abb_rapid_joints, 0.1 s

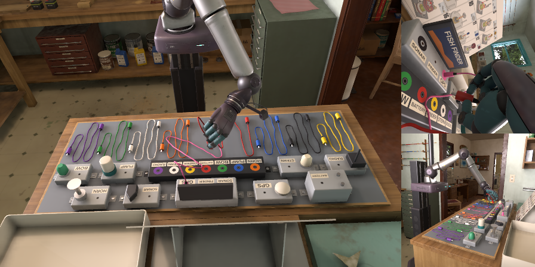R joints -18 62 16 84 80 -69 -85, 644 103 1037, 12 -68 -72, 95 -13 27, 3, tips 18 34 106, 18 58 108, 7 45 63, -11 43 56, -22 42 51. Torso joints 864. Base. Camera 1314 123 1708, -73 -4 -68, 0 100 -6
MoveAbsJ [-18.2,61.8,15.7,83.9,80.4,-69.1,-84.8], vmax, fine, tool0;
g_MoveTo 2.6;
Set_thumb [17.6,34.0,106.4];
Set_index [18.3,57.8,108.3];
Set_middle [6.5,45.2,62.6];
Set_ring [-10.6,43.2,56.1];
Set_little [-22.1,42.1,50.9];
Set_torso [863.7];
Set_base [0.0,0.0,0.0];

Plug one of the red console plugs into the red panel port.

MoveAbsJ [-18.2,64.5,12.1,83.6,72.3,-62.6,-99.1], vmax, fine, tool0;
g_MoveTo 0.5;
Set_thumb [19.4,47.8,99.3];
Set_index [21.3,44.8,100.3];
Set_middle [6.5,45.2,62.5];
Set_ring [-10.8,43.5,56.0];
Set_little [-21.7,42.1,50.9];
Set_base [-0.1,0.0,0.0];
